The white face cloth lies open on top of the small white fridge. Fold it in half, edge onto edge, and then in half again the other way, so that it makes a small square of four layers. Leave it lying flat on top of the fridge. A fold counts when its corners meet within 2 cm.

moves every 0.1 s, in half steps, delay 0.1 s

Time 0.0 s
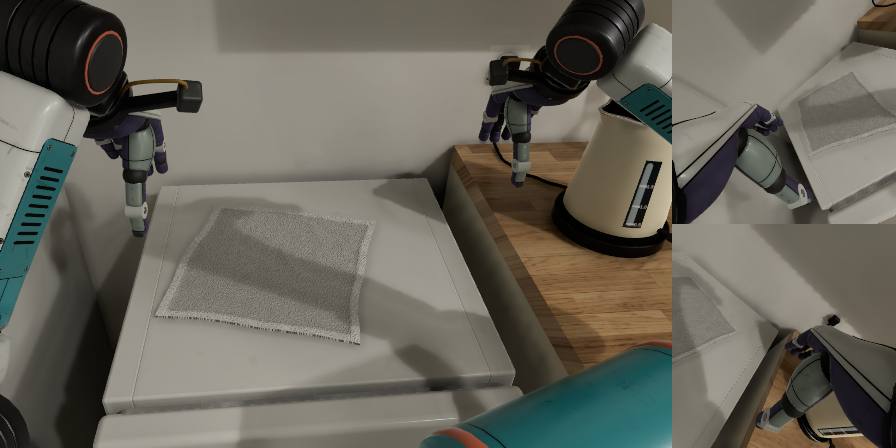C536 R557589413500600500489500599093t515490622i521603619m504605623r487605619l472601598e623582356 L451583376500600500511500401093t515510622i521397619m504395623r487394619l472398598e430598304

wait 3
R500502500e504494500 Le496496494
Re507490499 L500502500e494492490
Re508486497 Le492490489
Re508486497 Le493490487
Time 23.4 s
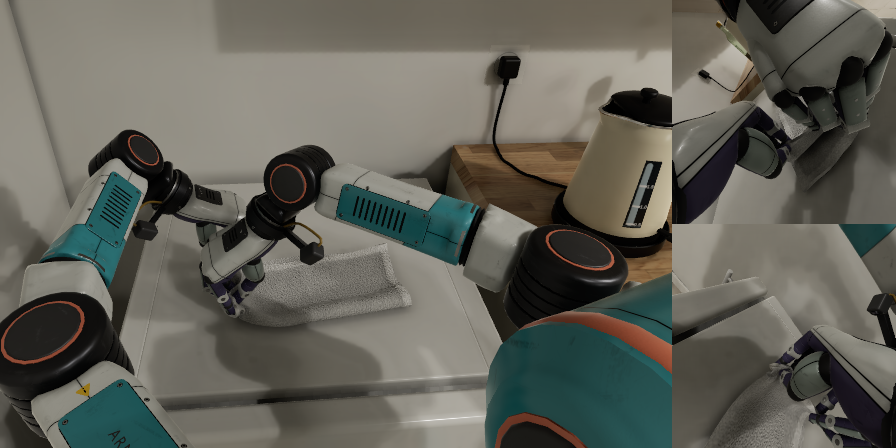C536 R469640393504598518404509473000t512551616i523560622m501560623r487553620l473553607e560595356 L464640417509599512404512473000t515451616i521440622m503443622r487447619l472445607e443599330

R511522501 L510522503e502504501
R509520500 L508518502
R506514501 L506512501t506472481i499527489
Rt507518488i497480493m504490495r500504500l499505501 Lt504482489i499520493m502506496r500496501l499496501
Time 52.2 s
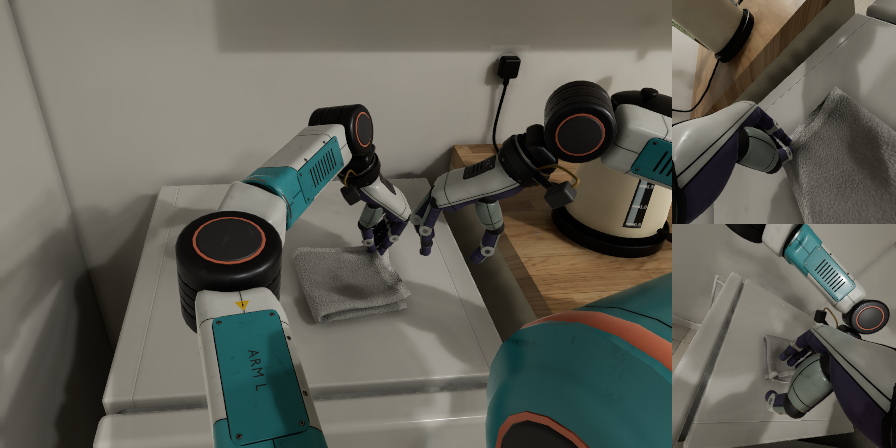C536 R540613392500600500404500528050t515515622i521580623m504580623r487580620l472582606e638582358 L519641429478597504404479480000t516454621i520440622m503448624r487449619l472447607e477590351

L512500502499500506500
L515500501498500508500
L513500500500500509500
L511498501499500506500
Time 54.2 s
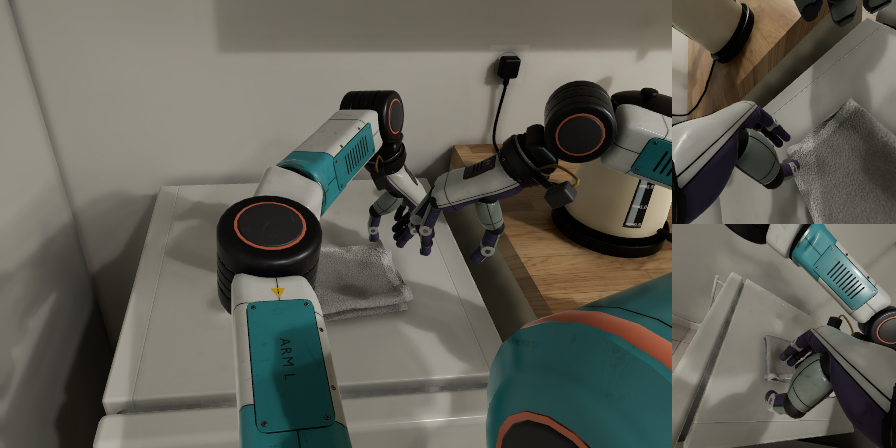C536 R540613392500600500404500528050t515515622i521580623m504580623r487580620l472582606e638582358 L524635430470596502407472478030t515475622i521430623m504430623r487430620l472427608e485587353

L454428463502478488500t500509500i500491500m500492500r500491500l500492499e414460462
Re500498500 L440438451502478488500e401468451
L432450445502478488500e397478442
L426462442502476488500m500499500e400486433
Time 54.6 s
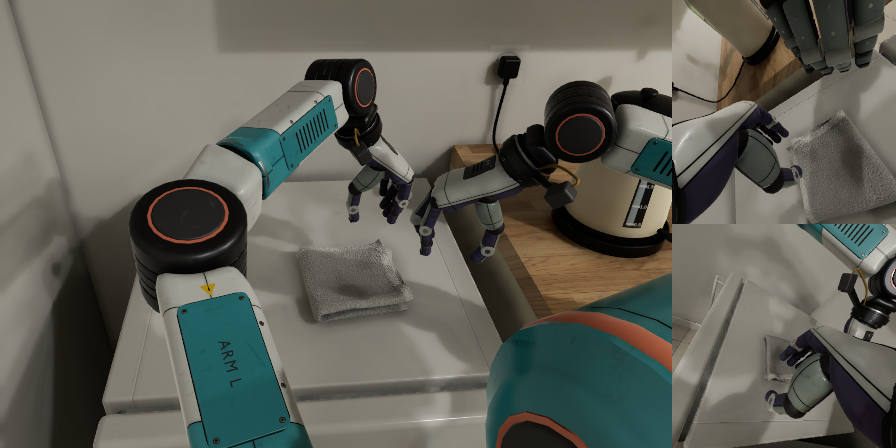C536 R540613392500600500404500528050t515515622i521580623m504580623r487580620l472582606e638582358 L515621423479598500409480463048t515484622i521420623m504421623r488420620l472419607e467579344

L424472438502476488500
L422482437502478488500
L422484437502478488500
L429490441500478487500
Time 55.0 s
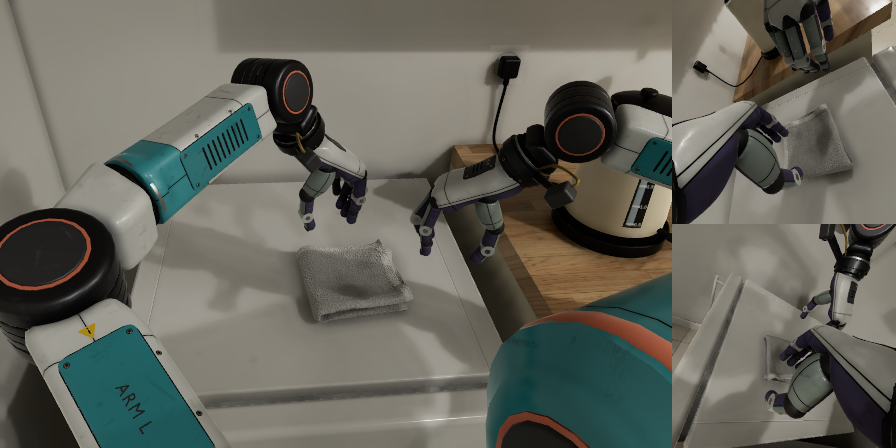C536 R540613392500600500404500528050t515515622i521580623m504580623r487580620l472582606e638582358 L499614409488599500416490446050t515485622i521420623m504420623r488419620l472418606e445578328

L437494447499478488500
L450498461501480489500e458508438
L465498473502484492500
L483498485500490496500
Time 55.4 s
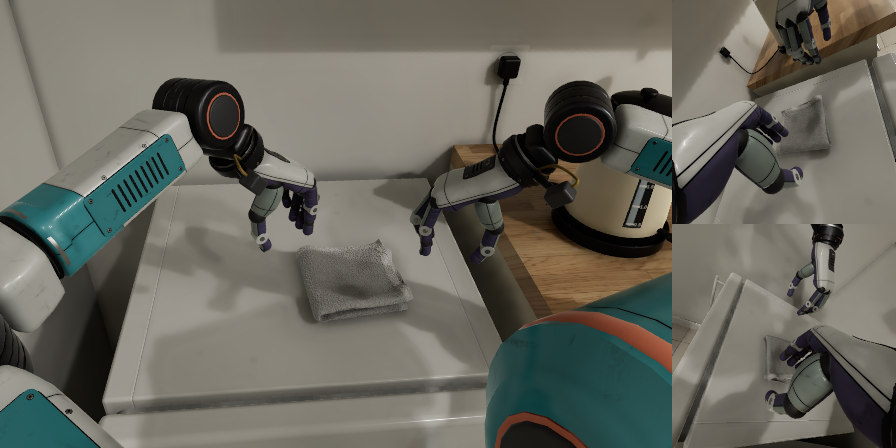C536 R540613392500600500404500528050t515515622i521580623m504580623r487580620l472582606e638582358 L485613398498600500426498433050t515485622i521420623m504420623r488419620l472418606e432581312

R500498500
L500500500
hold
hold
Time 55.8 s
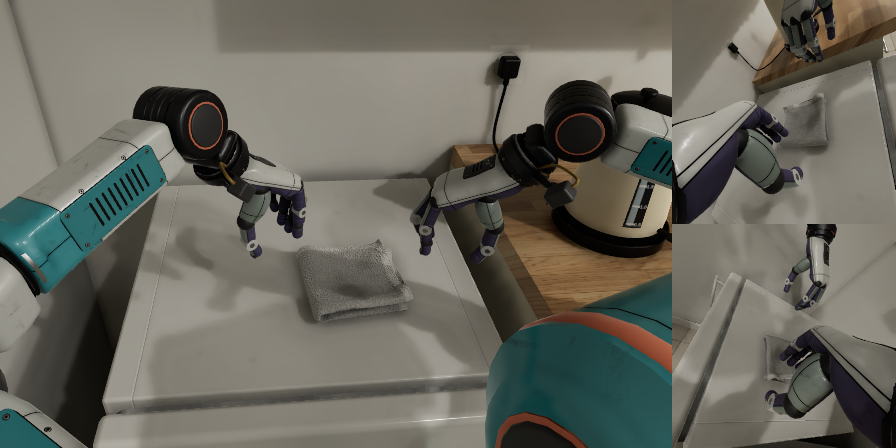C536 R540612392500600500404500528050t515515622i521580623m504580623r487580620l472582606e638582358 L483613396500600500429500430050t515485622i521420623m504420623r488419620l472418606e430581309

hold
L515500514502506501500t500496500i500501500m500504500r500504500l500503501
L534502531501514503500t500493500i500505500m500507500r500507500l500507501
L554508548501518503500t500490500i500508500m500510500r500510500l500510501
L566512559501518503500t500491500i500510500m500505500r500506500l501505501
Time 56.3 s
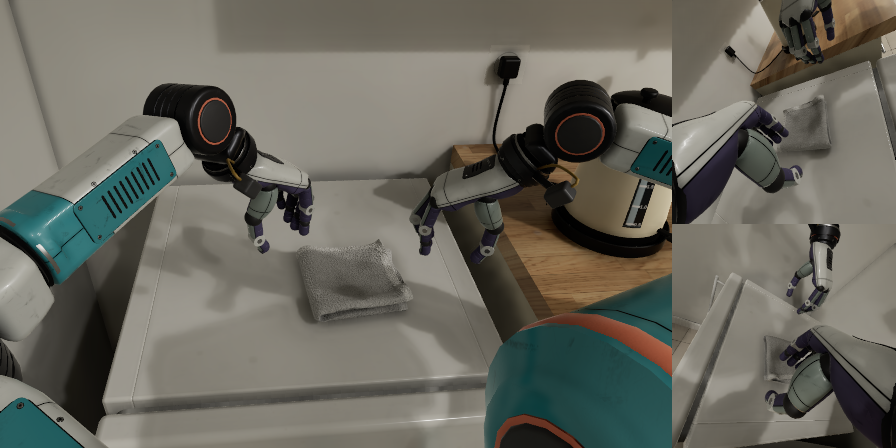C536 R540612392500600500404500528050t515515622i521580623m504580623r487580620l472582606e638582358 L486613399499600501425500434045t515482622i521421623m504424623r488423620l472422607e433581313

L569518563503520504500t500497500m500505500r500506500l501505500e562496572
L569520563503520504500t500497500i500506500m500504500
L569526563503518504500t500498499m500501500l500503500
L567534562503518504500t501490497i500507499m500503499
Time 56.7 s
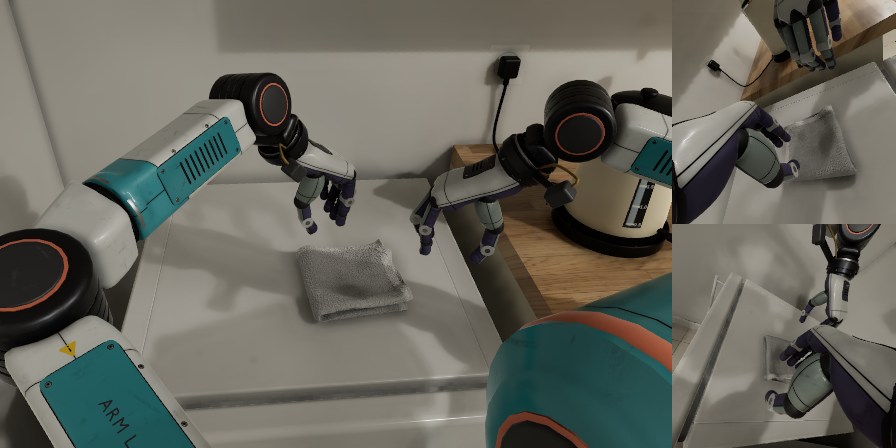C536 R540612392500600500404500528050t515515622i521580623m504580623r487580620l472582606e638582358 L501617413497600502416498446029t515475622i521431623m504431623r488431620l473429608e446580330

L563542557503520504500t500498500i501500500m500501500
L558548553503520504500i500499500
L550556546503520504500i500497500
L540560536503520504500e566528534
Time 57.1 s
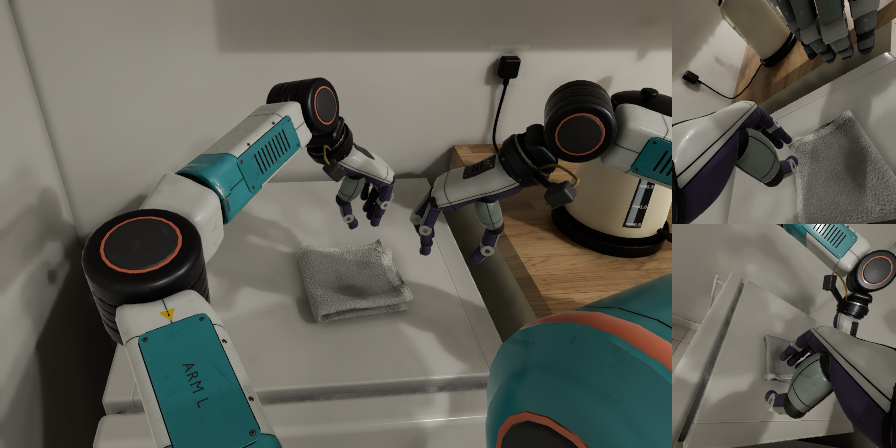C536 R540612392500600500404500528050t515515622i521580623m504580623r487580620l472582606e638582358 L515626426494600503409496459022t515470622i521434623m504433623r488432620l473430608e463586344

L527558523503518504500
L514550512504518505500
L507540504503518504500
L502528501502516501500t500498500m500502500r500503500l500502500
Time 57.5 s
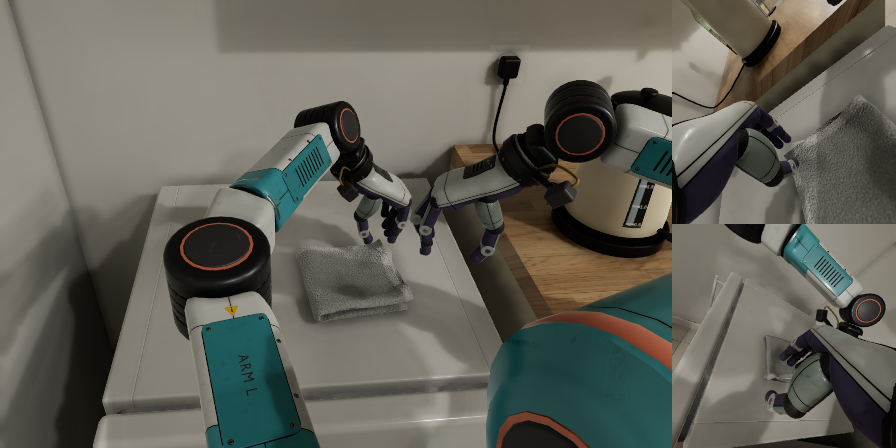C536 R540612392500600500404500528050t515515622i521580623m504580623r487580620l472582606e638582358 L521639432492600506404494473024t515471622i521433623m504433623r488432620l473431608e475592350

L498514499502508501500t500497500i500504500m500504500r500504500l500504500
L494504499t500495500m500505500r500506500l500505500
L492498498t500495500i500504500m500505500r500506500l500505500
L495498497t500495500i500504499m500505500r500506500l500505500
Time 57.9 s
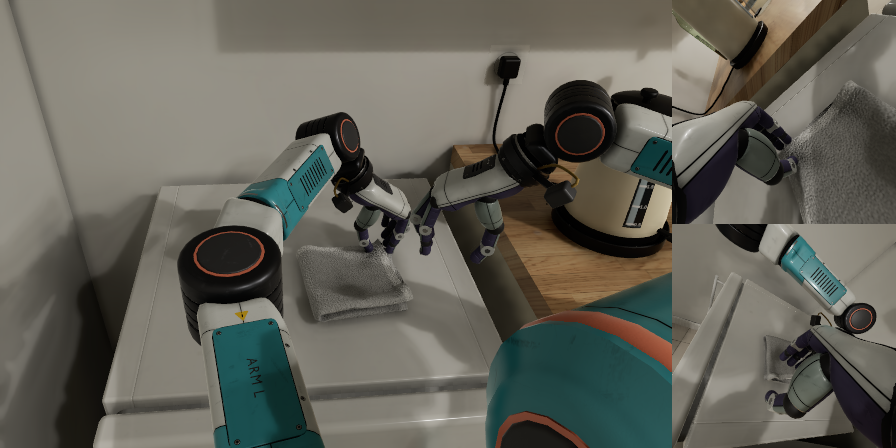C536 R540612392500600500404500528050t515515622i521580623m504580623r487580620l472582606e638582358 L521643433491599508402493480018t515469622i521436623m504436623r488436620l472434608e477595351

L496498498t500496500i500504499m500505500r500505500l500505500
L496498498t500496500m500505500l500504500
Lt500496500m500505500r500504500l500505500
Lt500496500i500500501m500505500r500506500l500506499
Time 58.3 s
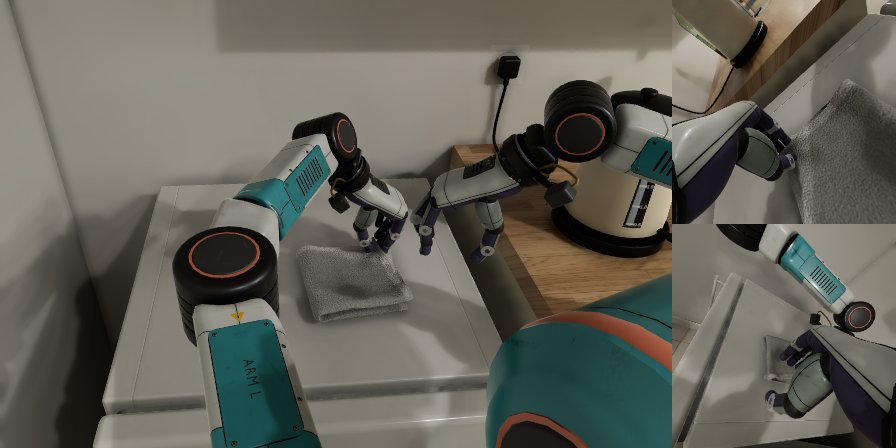C536 R540612392500600500404500528050t515515622i521580623m504580623r487580620l472582606e638582358 L520643432491599507402493480007t515463622i521440622m504443623r488443620l472440608e476595350

Lt500495500m500505500r500506499l500506499
Lt500495500m500505500r500507499l500505499
Lt500495500i500502500m500506500
Lt500493499i500504499r500503500l500503499
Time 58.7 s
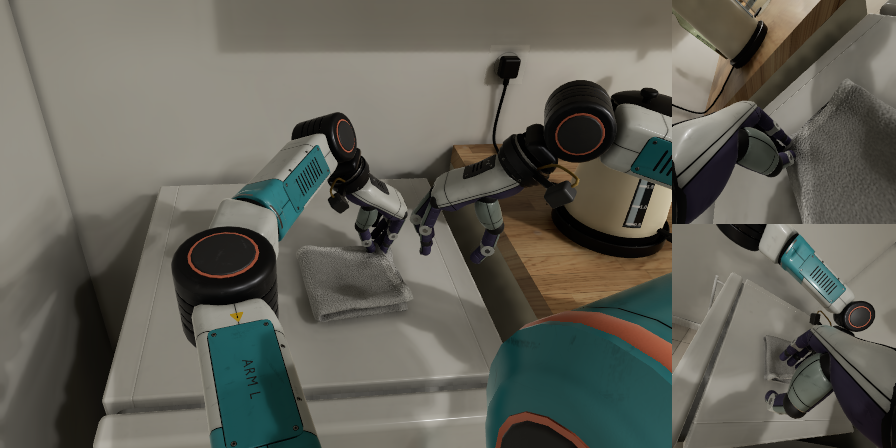C536 R540612392500600500404500528050t515515622i521580623m504580623r487580620l472582606e638582358 L520643432491599507402493480002t515460623i521440622m504447624r488449619l472447607e476595350

Lt500492499i500505499
Lt500496498
hold
Li500504499
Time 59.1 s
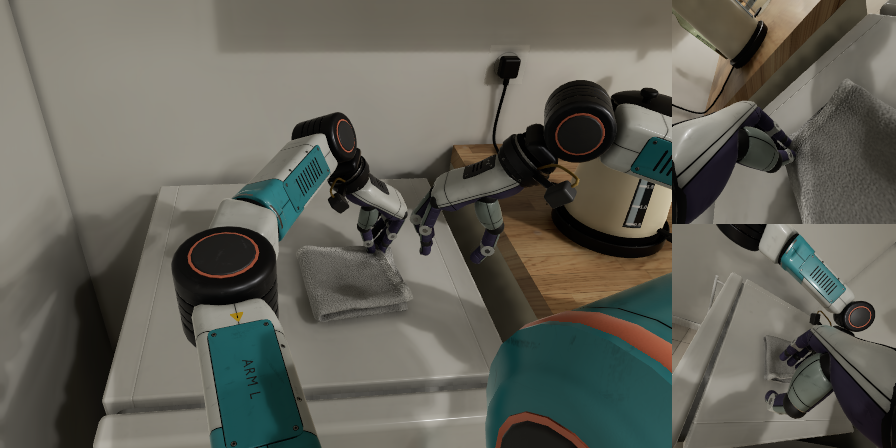C536 R540612392500600500404500528050t515515622i521580623m504580623r487580620l472582606e638582358 L520643432491599507402493480000t515459624i521443622m503448625r488452619l472450606e476595350

Li500504499
Lt500496499i500504499
Li500504498
hold
Li500503499
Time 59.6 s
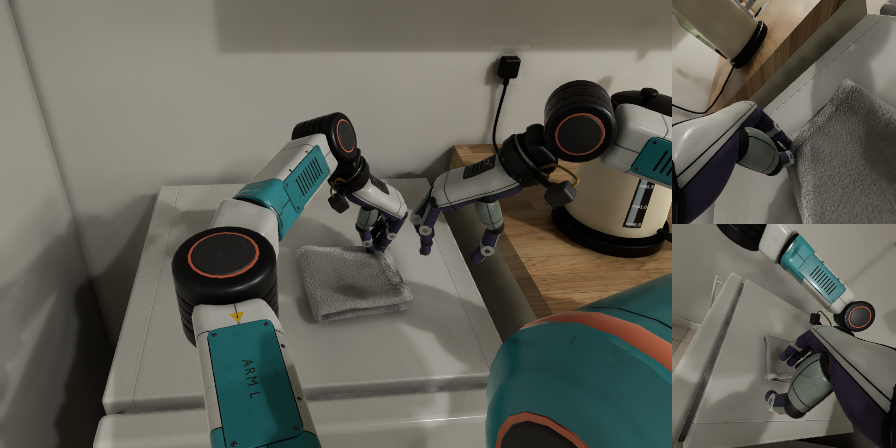C536 R540612392500600500404500528050t515515622i521580623m504580623r487580620l472582606e638582358 L520643432491599507402493480000t516461624i521445621m504449625r488452619l472450606e476595350

Li500495501
hold
hold
Li500497501
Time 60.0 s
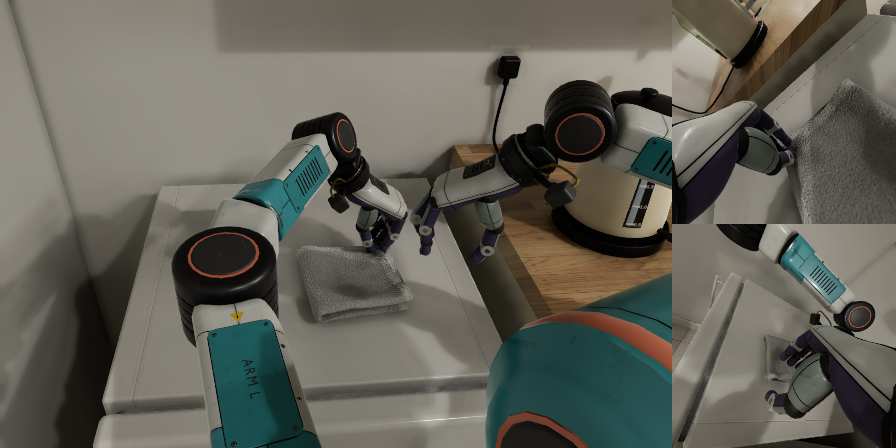C536 R540612392500600500404500528050t515515622i521580623m504580623r487580620l472582606e638582358 L520643432491599507402493480000t516460624i521441622m504449625r488452619l472450606e476595350

hold
hold
Li500501500
hold
Li500502499
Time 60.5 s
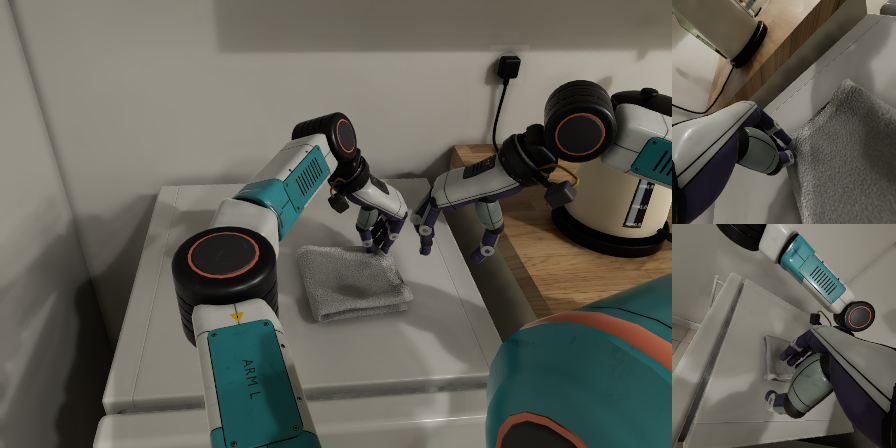C536 R540612392500600500404500528050t515515622i521580623m504580623r487580620l472582606e638582358 L520643432491599507402493480001t516460624i521439622m504449625r488452619l472450606e476595350

Li500504499
Li500501500
Li500499500
hold
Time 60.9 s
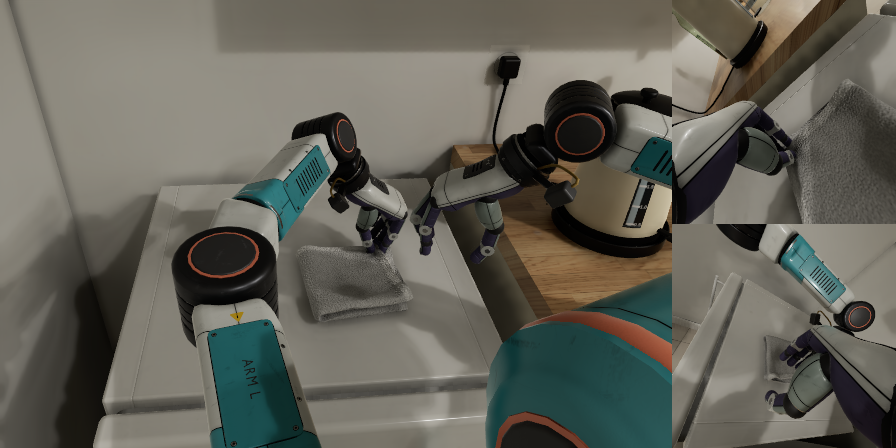C536 R540612392500600500404500528050t515515622i521580623m504580623r487580620l472582606e638582358 L520643432491599507402493480000t516460624i521442622m504449625r488452619l472450606e476595350

Li500502499
Li500505499
Li500503499
Li500498500
Li500499500
Li500503499
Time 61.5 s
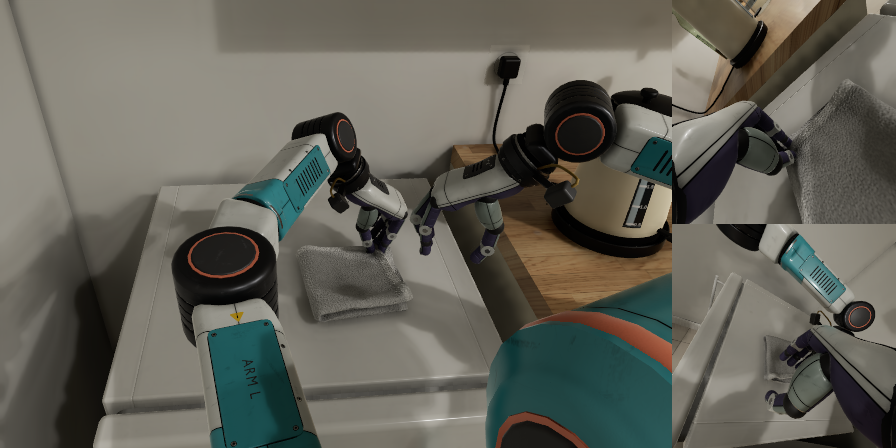C536 R540612392500600500404500528050t515515622i521580623m504580623r487580620l472582606e638582358 L520643432491599507402493480000t516460624i521443622m504449625r488452619l472450606e476595350

hold
Li500498500
Li500497501
Li500497501
